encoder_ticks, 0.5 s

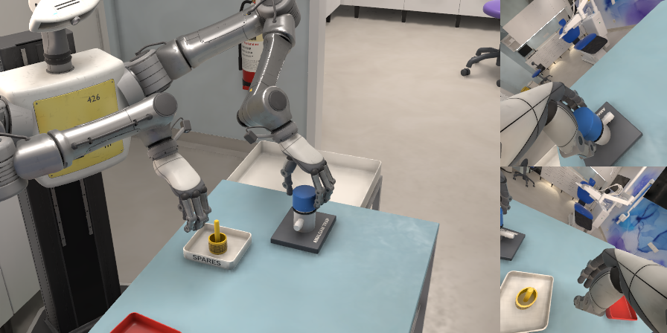R joints 96 37 -69 105 -115 92 -94, 560 32 148, 0 0 -100, 100 0 0, 24, tips 15 30 134, 25 71 135, 6 71 135, -11 71 131. L joints 112 80 -123 130 54 -58 100, 611 316 107, -1 0 -100, -96 -28 1, 64, tips 12 -11 134, 25 -91 135, 6 -91 135, -11 -91 131. Torso joints 627. Base. Camera 1501 -565 911, -67 54 -50, 64 77 -2
3137,2473,1268,3244,743,3094,982,24,15,30,134,25,71,135,6,71,135,-11,71,131,3326,2958,643,3523,2668,1394,3191,64,12,-11,134,25,-91,135,6,-91,135,-11,-91,131,627,0,0,2048

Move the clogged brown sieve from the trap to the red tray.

3137,2474,1268,3243,744,3094,981,24,15,30,134,25,70,136,6,71,135,-11,71,131,3356,3018,616,3436,3020,1743,2355,64,12,-10,134,25,-91,135,6,-92,135,-11,-91,131,626,0,0,2048
